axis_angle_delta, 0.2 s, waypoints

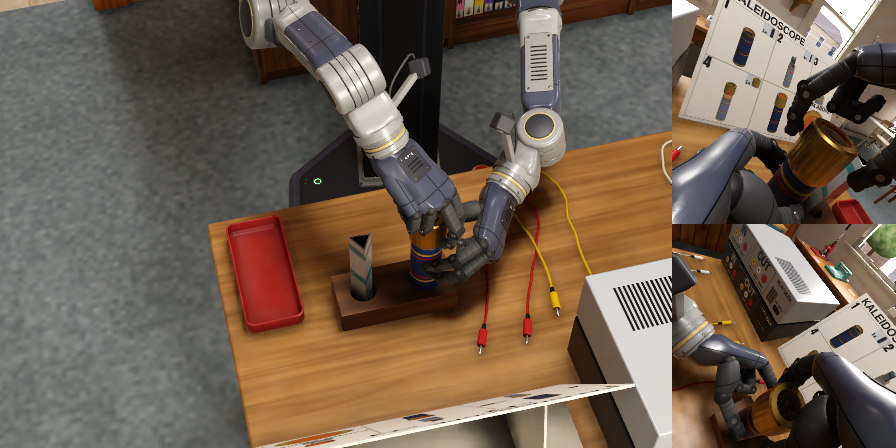R 580 -17 168, -1 0 -100, 69 72 0, 61, tips 15 8 125, 24 85 126, 7 85 126, -10 40 62, -22 40 55. L 580 -13 97, 17 -91 -37, -98 -18 0, 36, tips 15 -21 124, 24 -71 125, 6 -72 125, -10 -43 56, -22 -42 51. Base. Camera 1470 -126 1311, -62 -1 -79, 4 100 -4

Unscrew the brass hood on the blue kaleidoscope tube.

right position: 0.1 0.2 0.0; rotation: -0.01 -0.02 -1.00 26.0; gripper: 6.1; thumb: 0.0 0.0 0.0; index: 0.0 0.0 0.0; middle: 0.0 0.0 0.0; ring: 0.0 0.0 0.2; little: 0.0 0.0 0.2
left position: 0.0 0.0 0.0; rotation: -0.71 0.66 -0.24 0.1; gripper: 2.2; thumb: 0.2 -3.5 -1.2; index: -0.1 1.9 -0.5; middle: -0.1 1.9 -0.7; ring: 0.0 0.1 0.0; little: 0.0 0.0 0.0
base: 0.0 0.0 0.0
